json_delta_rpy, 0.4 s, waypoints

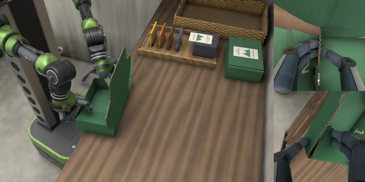R 421 -216 883, 23 33 -92, 44 80 40, 50, tips 0 -33 145, 12 34 146, -12 34 146. L 452 6 870, 55 16 -82, 29 -96 1, 0, tips 0 6 144, 12 -8 146, -12 -7 146. Base. Camera 933 -601 1687, -36 56 -74, 84 54 0

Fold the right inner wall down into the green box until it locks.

{"right": {"position": {"x": 4.8, "y": -9.8, "z": -6.1}, "rotation": {"roll": -9.7, "pitch": 1.5, "yaw": 8.8}, "grip": 0.54, "thumb": {"thumb_x": 0.0, "thumb_y": -12.3, "thumb_z": 0.1}, "index": {"index_x": 0.0, "index_y": 8.3, "index_z": 0.0}, "middle": {"middle_x": 0.0, "middle_y": 9.8, "middle_z": 0.8}}, "left": {"position": {"x": -3.2, "y": 1.1, "z": -7.0}, "rotation": {"roll": -0.1, "pitch": 1.0, "yaw": 0.1}, "thumb": {"thumb_x": 0.0, "thumb_y": -20.7, "thumb_z": -11.7}, "index": {"index_x": 0.0, "index_y": 19.5, "index_z": -8.9}, "middle": {"middle_x": 0.0, "middle_y": 24.0, "middle_z": -14.0}}, "base": {"forward": 0.0, "left": -0.2, "turn_left": 0.0}}
